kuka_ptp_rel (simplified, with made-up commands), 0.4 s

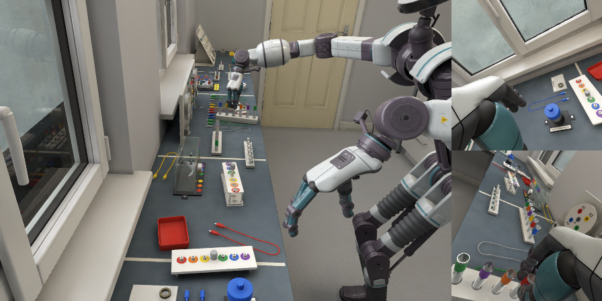R joints 98 62 -87 66 127 -65 -80, 762 -498 92, 1 4 -100, 33 94 4, 4, tips 22 45 153, 34 70 154, 9 69 154. L joints 86 112 -64 118 75 -55 42, 489 674 308, 0 0 -100, -90 -44 0, 119, tips 22 14 152, 30 -130 154, 6 -130 154. Torso joints 473. Base. Camera 643 1279 777, 8 -88 -48, -99 -11 4

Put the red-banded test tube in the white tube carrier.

R: PTP_REL {A1 2.70, A2 1.37, A3 0.27, A4 2.33, A5 -1.06, A6 -1.21, A7 3.44}
R: GRIP(0.0)
L: PTP_REL {A1 0.07, A2 0.09, A3 0.08, A4 0.02, A5 0.11, A6 -0.02, A7 -0.07}
